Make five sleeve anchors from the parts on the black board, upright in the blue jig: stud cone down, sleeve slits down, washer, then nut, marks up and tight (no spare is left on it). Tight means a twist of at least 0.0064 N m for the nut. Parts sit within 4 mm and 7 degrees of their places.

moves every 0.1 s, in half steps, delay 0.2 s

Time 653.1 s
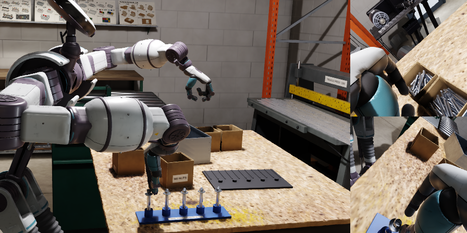C512 R485628588499600499477500597007t521538653i524577655m509554593e399564511 L532598790500600500400500500008t524462633i526421636m509446593e411558855

R480500494t501501500
R477500502
R477500499t502503500
R483500488t502504500
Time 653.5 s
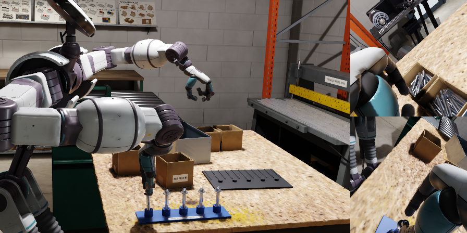C512 R482628586499600500477500597010t520536653i524578655m509554593e395565511 L532598789500600500400500500008t524462633i526421636m509446593e411558854

R498500469
R513500461t499500500
R522502471
R524502491
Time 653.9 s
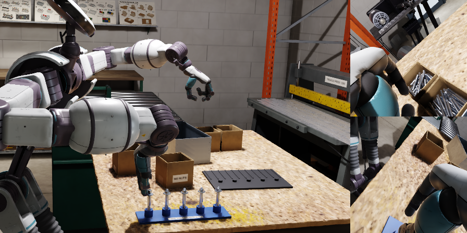C512 R480628581499600500477500597006t522540653i524578655m509554593e391566511 L532597790500600500400500500008t524462633i526421636m509446593e411558855

R522500506
R518498510
R517498503
R518500499i500498500
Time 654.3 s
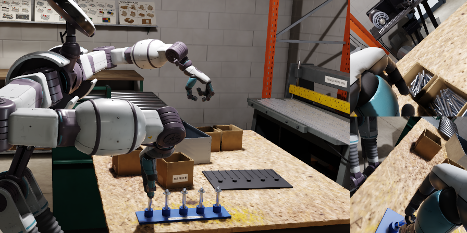C512 R485628581499600500477500597008t521539653i524579655m509554593e396565511 L532598789500600500400500500008t524462633i526421636m509446593e411558854

R520500503i500497500
R518500508i500495499
hold
R503500503i500500499
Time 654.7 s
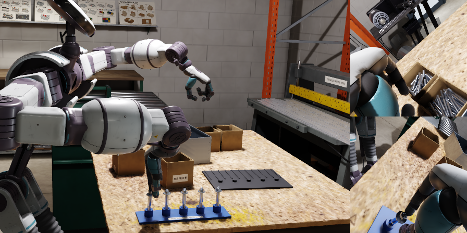C512 R488628581499600500477500597006t521539653i524577655m509554593e400564511 L532598789500600500400500500008t524462633i526421636m509446593e411558855

Ri500501500
hold
R498500507
R495502524
